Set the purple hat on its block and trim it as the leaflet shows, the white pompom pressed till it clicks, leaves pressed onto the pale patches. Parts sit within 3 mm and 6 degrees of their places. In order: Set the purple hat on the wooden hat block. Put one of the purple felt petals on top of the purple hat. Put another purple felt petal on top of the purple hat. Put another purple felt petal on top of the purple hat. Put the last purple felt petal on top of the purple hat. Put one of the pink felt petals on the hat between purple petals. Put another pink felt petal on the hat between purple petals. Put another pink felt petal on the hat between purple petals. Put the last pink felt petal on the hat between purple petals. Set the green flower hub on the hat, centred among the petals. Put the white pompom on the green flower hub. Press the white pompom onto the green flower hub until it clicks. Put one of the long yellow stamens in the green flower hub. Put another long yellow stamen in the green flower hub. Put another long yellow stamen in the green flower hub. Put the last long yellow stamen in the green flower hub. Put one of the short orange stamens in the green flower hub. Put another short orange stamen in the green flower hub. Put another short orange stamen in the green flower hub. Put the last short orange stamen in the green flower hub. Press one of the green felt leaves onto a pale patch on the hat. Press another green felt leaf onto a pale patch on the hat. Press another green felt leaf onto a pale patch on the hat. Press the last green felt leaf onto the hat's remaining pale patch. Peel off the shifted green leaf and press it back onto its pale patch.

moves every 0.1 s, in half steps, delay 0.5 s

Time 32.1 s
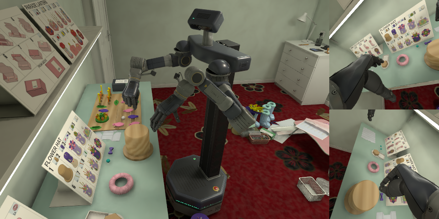C531 R462649500504600496468497405000t515539625i517551626m506544572r490541564l479539558e462628599 L502634441500600500593500536096t515512623i521394624m504394625r487393622l472396602e586633447

R501544502e502544499 L502542503e497544500
R501538502e500540497 L501538504e497540500
R501534502e500538497 L500536503e497538500
R502534503e502538499 L502536503e497538500
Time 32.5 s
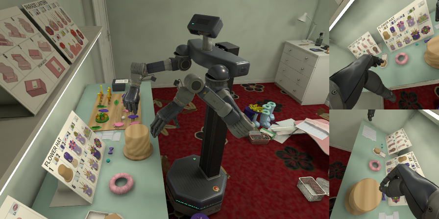C531 R462658500504600496468497405000t515539625i517551626m506544572r490541564l479539558e462636600 L502643441500600500593500536096t515512623i521394624m504394625r487393622l472396602e586641447

R502534503e500536500 L502534503e497536500
R501536504e500538500 L502534503e497536500
R500536503e502538499 L501534502e497536500
R501532502e500534497 L500530503e497532500
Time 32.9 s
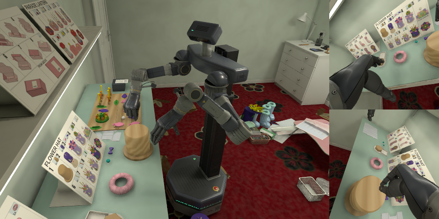C531 R462667500504600496468497405000t515539625i517551626m506544572r490541564l479539558e462644600 L502651441500600500593500536096t515512623i521394624m504394625r487393622l472396602e586649447

R502532503e500532497 L501530504e499532498
R502534503e499536498 L502534503e499536498
R501538502e500540497 L501538502e497540500
R501538502e500540497 L501538502e497540500
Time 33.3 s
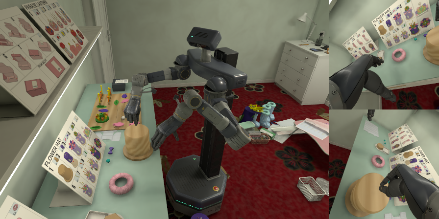C531 R462675500504600496468497405000t515539625i517551626m506544572r490541564l479539558e462652600 L503659441500600500593500536096t515512623i521394624m504394625r487393622l472396602e586657447

R501544504e500544500 L502540503e497542500
R500564503e500554500 L498546501e498546501
R497578500e501556502 L496542498e497540500
R496598498e502562503 L494542495e499538498
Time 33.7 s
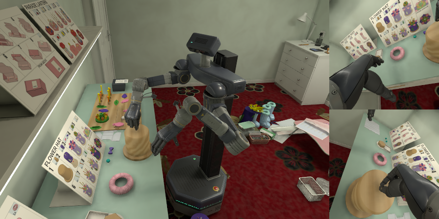C531 R462683499504600495468497405000t515539625i517552626m506544572r490541564l479539558e462662600 L502668441500600500593500536096t515512623i521394624m504394625r487393622l472396602e586667447

R492506493502500499500e500502497 L492496493e496496498
Re500486500 Le499474498
R495510494
hold
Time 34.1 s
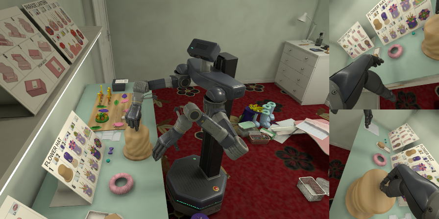C531 R462684500503600492468493406000t515543623i516553626m506544572r490541564l479539558e462668599 L503677442500600500593500536096t515512623i521394624m504394625r487393622l472396602e586677447

hold
hold
Li499500500m500510500r500504501
Li497500500m500534493r500524499l501512505
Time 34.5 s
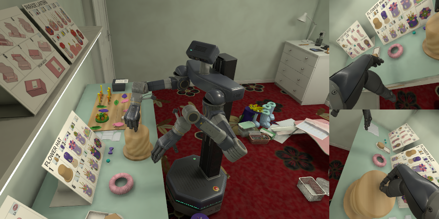C531 R461683498504600492468494405000t515541624i516553626m506544572r490541564l479539558e462667599 L502677440501600501593499536096t515512623i521394624m504394625r487393622l472396602e586675447

Li495500500m501555471r501558481l504543504
Li495500500m502549457r502560455l507563481
Rt500498500i501496499 Lm502527461r503538450l506550456
Lm501508480r501510465l503522458
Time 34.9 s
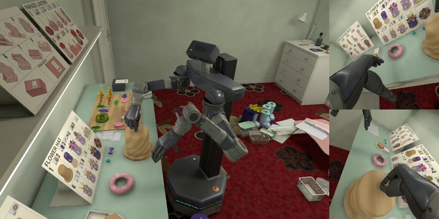C531 R461684499504600492468493406000t515543624i516554626m506544572r490541564l479539558e462667599 L502677441500600500593500536096t515512623i521394624m504396625r488394622l472396602e586675447

Lm501503492r501500486l500501475
Lm500500495r500500495l500499494
Ll501500498
Ll501500498
